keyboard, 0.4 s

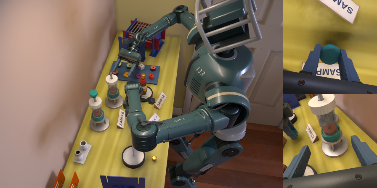R -102 942 1003, -41 41 -82, -89 1 45, 78. L -38 1034 775, 0 100 0, -26 0 -97, 33. Base. Camera 1075, 0 74 67, 100 0 0

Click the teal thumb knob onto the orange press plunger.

L> a20 r77 w27 x9
